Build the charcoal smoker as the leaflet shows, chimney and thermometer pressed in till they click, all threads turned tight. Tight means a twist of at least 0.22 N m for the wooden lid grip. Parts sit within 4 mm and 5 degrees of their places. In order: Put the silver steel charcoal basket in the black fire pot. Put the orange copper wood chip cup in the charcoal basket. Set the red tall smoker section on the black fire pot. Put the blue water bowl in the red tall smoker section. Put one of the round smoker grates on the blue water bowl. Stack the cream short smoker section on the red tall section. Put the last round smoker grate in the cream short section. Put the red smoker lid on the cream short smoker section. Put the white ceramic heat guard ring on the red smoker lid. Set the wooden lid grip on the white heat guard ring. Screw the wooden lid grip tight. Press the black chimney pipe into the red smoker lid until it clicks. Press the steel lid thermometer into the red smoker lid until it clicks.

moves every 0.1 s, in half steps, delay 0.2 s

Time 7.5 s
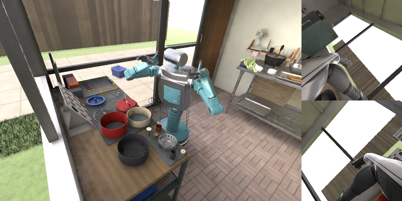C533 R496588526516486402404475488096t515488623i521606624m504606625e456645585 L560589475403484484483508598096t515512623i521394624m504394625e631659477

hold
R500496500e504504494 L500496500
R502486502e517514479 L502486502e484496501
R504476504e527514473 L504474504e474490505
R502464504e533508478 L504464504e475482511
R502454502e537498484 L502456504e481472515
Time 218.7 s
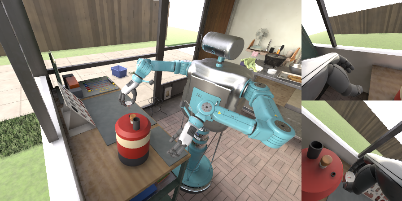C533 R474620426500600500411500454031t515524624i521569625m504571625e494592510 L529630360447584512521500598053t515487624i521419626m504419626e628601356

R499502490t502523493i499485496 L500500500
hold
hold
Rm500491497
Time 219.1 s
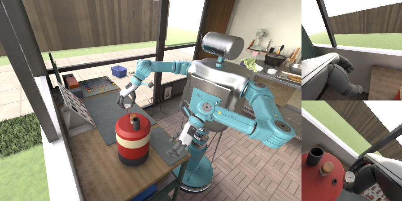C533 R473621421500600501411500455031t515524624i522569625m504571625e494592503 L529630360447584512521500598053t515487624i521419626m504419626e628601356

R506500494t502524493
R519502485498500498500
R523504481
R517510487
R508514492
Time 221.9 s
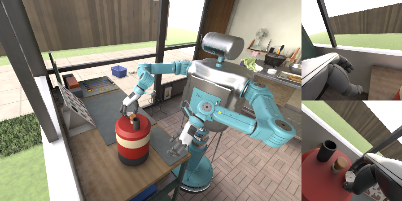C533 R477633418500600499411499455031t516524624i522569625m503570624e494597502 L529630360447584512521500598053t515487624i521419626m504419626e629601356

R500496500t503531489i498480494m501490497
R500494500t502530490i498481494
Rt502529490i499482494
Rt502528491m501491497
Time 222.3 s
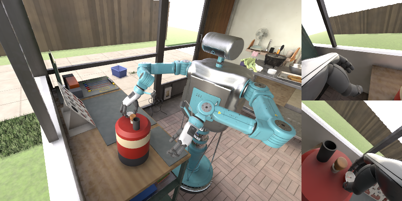C533 R477633418500600500411500455031t516524624i522569625m503570625e494597502 L529630360447584512521500598053t515487624i521419626m504419626e629601356

Rt502527492i499483495
Rt502526492
R502496500t501520495i499488497m501493498
R502498500500504500500t500507498i500496499m500498499
R500502500500508500500t500499500i501500500m500501500
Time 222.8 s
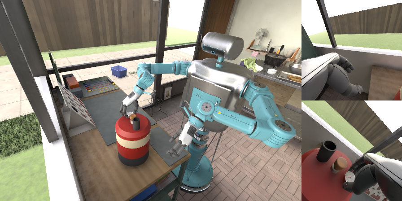C533 R477633418501600500411500455031t516523624i521569625m504570625e494597502 L529630360447584512521500598053t515487624i521419626m504419626e629601356

R500502500500510500500i500501500m500501500
R500498502500510500500t500499500i500502500m500502500
R500478504t500499500i500502500m500502500
R498456508498504500500t500494500i500506500m500505500
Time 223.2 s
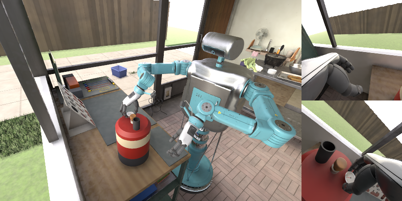C533 R477633418500600499408500460035t515521624i522571625m504572625e495597501 L529630360447584512521500598053t515487624i521419626m504419626e629601356

R492452530492514498500t500489500i499511500m500511500
R485460551486526495500t500489500i499511500m500510500
R478476569482532493500t500493500
R476490577480532495500
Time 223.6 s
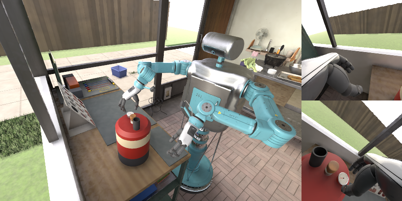C533 R476625422501600495405500468052t515513624i522580625m504581625e494594502 L529630360447584512521500598053t515487624i521419626m504419626e629601356

R476498581480532497500
R476500581480532497500e504504584
R478502581480532497500t500501500
R478506581482532499500
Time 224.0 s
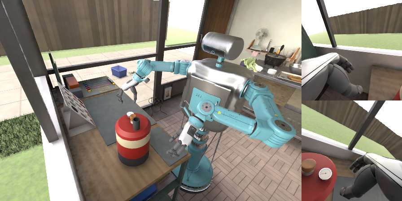C533 R472622435502598482401500488061t515509624i521584625m503584625e493596518 L529630360447584512521500598053t515487624i521419626m504419626e629601356

R478508579482532501500
R478506577482532503500
R480508579482532503500
R480510579480532505500
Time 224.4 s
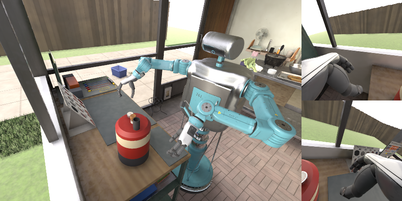C533 R466623454495594466401500514060t515510624i521584625m503584625e496597535 L529630360447584512521500598053t515487624i521419626m504419626e629600356

R480514577482532505500
R480520573482532507500
R485526559486528507500
R490528544488522505500
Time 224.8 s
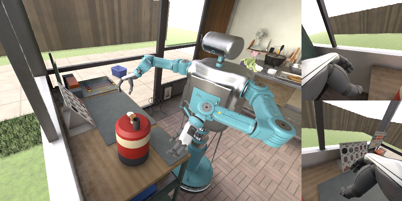C533 R462625468484589457406500534060t515510624i521584625m503584625e502597551 L529630360447584512521500598053t515487624i521419626m504419626e629600356

R495520522494514504500
hold
R500500500500500500500
hold
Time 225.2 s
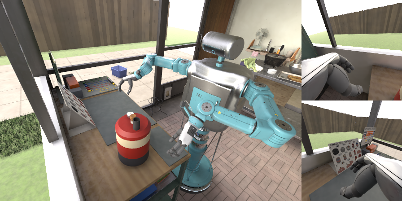C533 R460630477473584453413500549060t515510624i521584625m503584625e507597559 L529630360447584512521500598053t515487624i521419626m504419626e629600356

hold
hold
hold
hold
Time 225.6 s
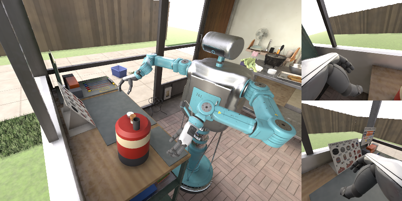C533 R460630478473584453413500549060t515510624i521584625m503584625e507597559 L529630360447584512521500598053t515487624i521419626m504419626e629600356

hold
hold
hold
hold
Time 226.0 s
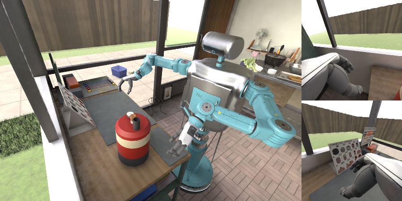C533 R460630477473584453413500549060t515510624i521584625m503584625e507597559 L529630360447584512521500598053t515487624i521419626m504419626e629600356

hold
hold
hold
hold
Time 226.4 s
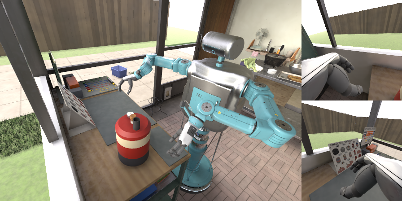C533 R460630477473584453413500549060t515510624i521584625m503584625e507597559 L529630360447584512521500598053t515487624i521419626m504419626e629600356

done
